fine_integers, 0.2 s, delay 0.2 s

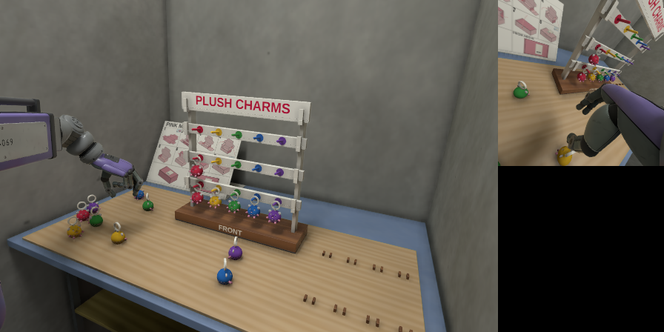R 575 224 154, 12 4 -99, 71 -71 5, 46, tips 15 17 122, 24 78 123, 6 78 123, -8 31 79, -18 32 70. Base. Camera 16 -500 515, 84 46 -30, 49 -87 4
57483,22358,15369,28909,12018,1925,4643,1466,1688,12195,2402,7817,12322,590,7846,12308,-840,3111,7862,-1782,3188,7020,0,0,0

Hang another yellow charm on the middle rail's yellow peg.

51748,29109,12444,26915,16096,554,4662,1481,1735,12197,2398,7759,12323,587,7854,12307,-825,3091,7741,-1748,3229,7118,-8,-21,0
